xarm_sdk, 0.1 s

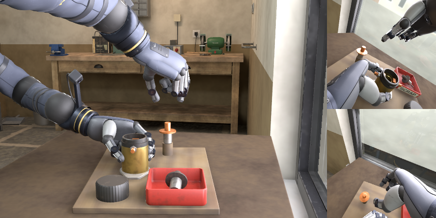R 629 -63 158, 11 42 -90, 97 -26 0, 22, tips 15 21 124, 15 72 126, 7 44 74, -10 40 66, -21 39 59. L 552 -98 47, 25 -86 -44, -96 -28 0, 44, tips 16 -13 124, 24 -72 126, 7 -73 126, -10 -43 56, -22 -42 51. Base. Camera 455 -841 294, 20 96 -20, 98 -21 -1
right.set_servo_cartesian([628.5, -63.1, 157.6, 179.9, -25.9, 75.2])
right.set_gripper_position(195)
right.move_thumb(15.2, 20.9, 124.4)
right.move_index(15.4, 72.1, 126.0)
right.move_middle(6.5, 43.9, 74.0)
right.move_ring(-9.6, 40.2, 66.0)
right.move_little(-21.4, 39.2, 59.5)
left.set_servo_cartesian([552.4, -98.4, 46.8, 179.6, -63.9, -73.4])
left.set_gripper_position(391)
left.move_thumb(15.9, -13.1, 124.2)
left.move_index(24.4, -71.8, 125.6)
left.move_middle(6.7, -72.7, 125.9)
left.move_ring(-9.9, -43.0, 56.2)
left.move_little(-21.9, -41.8, 50.8)
base.move(0.0, 0.0, 0.0)

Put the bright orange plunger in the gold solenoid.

right.set_servo_cartesian([632.8, -24.3, 142.8, 180.1, -29.4, 75.1])
right.move_thumb(15.3, 21.0, 124.5)
right.move_index(15.4, 72.1, 125.9)
right.move_ring(-9.5, 40.3, 65.7)
right.move_little(-20.9, 39.4, 59.9)
left.set_servo_cartesian([552.5, -98.1, 47.4, 179.4, -63.9, -73.3])
left.set_gripper_position(260)
left.move_thumb(19.5, -47.2, 115.3)
left.move_index(22.7, -57.1, 122.2)
left.move_middle(5.7, -54.8, 119.7)
left.move_ring(-10.1, -42.4, 56.0)
left.move_little(-21.3, -41.4, 51.1)
